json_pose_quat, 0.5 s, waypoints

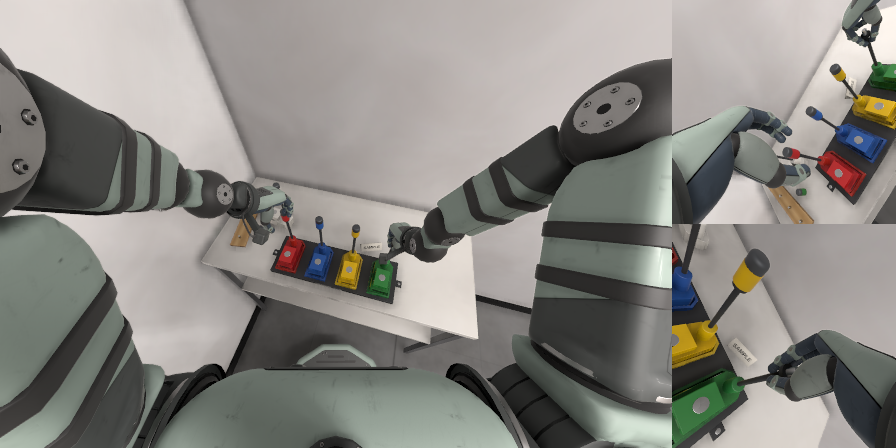R 433 -165 984, -1 0 -100, 100 9 -1, 1, tips 12 30 104, 20 43 105, 5 45 105, -8 35 51. L 420 130 1131, 0 1 -100, -86 51 1, 41, tips 13 -12 104, 20 -66 105, 6 -66 105, -9 -34 55. Base. Head 0 56. Camera 125 -1 1555, 56 0 -83, 0 -100 0
{"right": {"position": [0.433, -0.165, 0.984], "rotation": [0.004, -0.676, -0.737, 0.004], "gripper": 0.001, "thumb": [0.012, 0.030, 0.104], "index": [0.020, 0.043, 0.105], "middle": [0.005, 0.045, 0.105], "ring": [-0.008, 0.035, 0.051]}, "left": {"position": [0.420, 0.130, 1.131], "rotation": [0.002, -0.497, 0.868, 0.007], "gripper": 0.041, "thumb": [0.013, -0.012, 0.104], "index": [0.020, -0.066, 0.105], "middle": [0.006, -0.066, 0.105], "ring": [-0.009, -0.034, 0.055]}, "base": [0.000, 0.000, 0.000], "head": [-0.002, 0.978]}

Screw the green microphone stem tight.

{"right": {"rotation": [0.004, -0.916, -0.402, 0.002], "gripper": 0.000, "thumb": [0.014, 0.036, 0.102], "index": [0.019, 0.041, 0.105], "middle": [0.005, 0.041, 0.104], "ring": [-0.008, 0.035, 0.048]}, "left": {"thumb": [0.014, -0.012, 0.104], "index": [0.020, -0.065, 0.105]}}
